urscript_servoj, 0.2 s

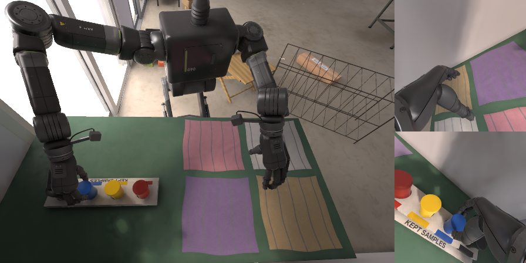R joints -7 116 -6 103 91 -31 33, 481 -494 907, 0 0 -100, 99 -14 0, 41, tips 15 18 124, 24 74 125, 6 74 125, -10 43 56, -22 42 51. L joints 71 6 -35 93 22 -112 38, 577 58 986, -1 0 -100, -100 0 1, 96, tips 15 12 123, 21 -106 124, 4 -106 125, -13 -107 122, -28 -104 102. Torso joints 218. Base. Camera 739 -221 1529, -52 19 -83, 26 96 6
servoj([-0.1275, 2.0213, -0.1108, 1.7912, 1.5866, -0.5424, 0.5691]) # right
rq_move(146) # right
set_thumb([0.015, 0.018, 0.124]) # right
set_index([0.024, 0.074, 0.125]) # right
set_middle([0.006, 0.074, 0.125]) # right
set_ring([-0.010, 0.043, 0.056]) # right
set_little([-0.022, 0.042, 0.051]) # right
servoj([1.2416, 0.1071, -0.6063, 1.6263, 0.3806, -1.9583, 0.6695]) # left
rq_move(0) # left
set_thumb([0.015, 0.012, 0.123]) # left
set_index([0.021, -0.106, 0.124]) # left
set_middle([0.004, -0.106, 0.125]) # left
set_ring([-0.013, -0.107, 0.122]) # left
set_little([-0.028, -0.104, 0.102]) # left
set_torso([0.218])
set_base([0.000, 0.000, 0.0000])

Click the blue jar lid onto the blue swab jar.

servoj([-0.1020, 2.0319, -0.1140, 1.7911, 1.6201, -0.5619, 0.5441]) # right
rq_move(185) # right
set_thumb([0.019, 0.057, 0.111]) # right
set_index([0.022, 0.053, 0.120]) # right
set_middle([0.006, 0.055, 0.119]) # right
set_little([-0.021, 0.041, 0.052]) # right
servoj([1.2399, 0.1088, -0.6058, 1.6299, 0.3810, -1.9594, 0.6698]) # left
set_base([0.000, 0.000, -0.0005])
